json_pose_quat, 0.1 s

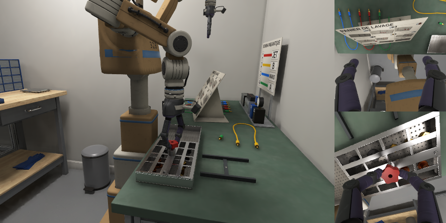R 264 -497 956, 0 0 -100, -43 -90 0, 29, tips 0 -23 145, 0 23 146. L 374 166 1357, 0 0 -100, 0 -100 0, 126, tips 0 75 146, 0 -74 147. Base. Camera 340 -1101 1218, -15 96 -25, 99 16 1
{"right": {"position": [0.264, -0.497, 0.956], "rotation": [0.001, -0.976, 0.219, 0.001], "gripper": 0.029, "thumb": [0.000, -0.023, 0.145], "index": [0.000, 0.023, 0.146]}, "left": {"position": [0.374, 0.166, 1.357], "rotation": [0.001, -1.000, 0.000, 0.001], "gripper": 0.126, "thumb": [0.000, 0.075, 0.146], "index": [0.000, -0.074, 0.147]}, "base": [0.000, 0.000, 0.000]}

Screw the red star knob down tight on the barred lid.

{"right": {"position": [0.263, -0.496, 0.957], "rotation": [0.002, -0.894, 0.448, 0.001], "gripper": 0.014, "thumb": [0.000, 0.000, 0.136], "index": [0.000, -0.011, 0.130]}, "left": {"rotation": [0.000, -1.000, 0.000, 0.001]}}
